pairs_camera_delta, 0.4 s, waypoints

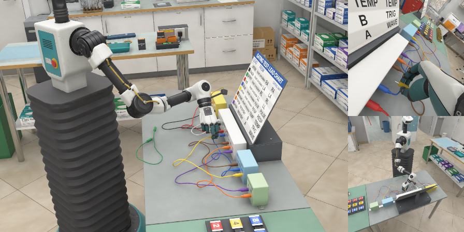R 184 89 1872, 14 88 45, 13 43 -89, 7, tips 15 36 124, 24 57 125, 7 58 125, -10 42 56, -22 42 51. Base. Camera 969, -6 -90 -44

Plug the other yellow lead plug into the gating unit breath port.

position x=+14 y=+12 z=-1 rotation rx=+0.1 ry=+2.1 rz=+1.1 grip=-7 thumb thumb_x=+3 thumb_y=+22 thumb_z=-9 index index_x=-2 index_y=-11 index_z=-4 middle middle_x=-1 middle_y=-10 middle_z=-5 ring ring_x=+0 ring_y=-1 ring_z=+1 little little_x=+0 little_y=+0 little_z=+0 | base forward=+0 left=+0 turn_left=+0.0
